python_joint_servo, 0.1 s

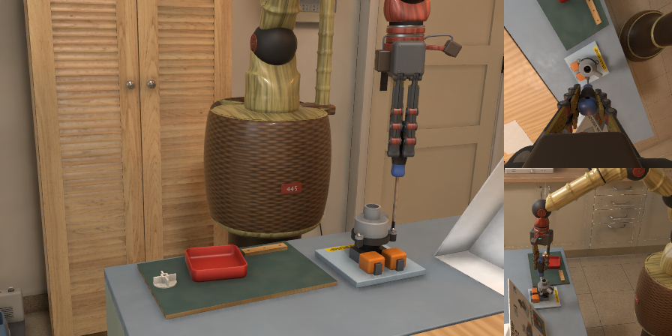R joints 1 23 25 75 2 56 109, 690 -5 241, 1 3 -100, -93 36 0, 30. Torso joints 257. Base. Camera 1520 -568 445, -91 32 -26, 32 95 2
arm.servo_j([0.020, 0.407, 0.429, 1.312, 0.032, 0.984, 1.904])
arm.gripper.move(0.030)
torso.move(0.257)
base.move(0.000, 0.000, 0.000)

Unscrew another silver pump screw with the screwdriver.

arm.servo_j([0.021, 0.415, 0.429, 1.306, 0.032, 0.987, 1.711])
arm.gripper.move(0.021)
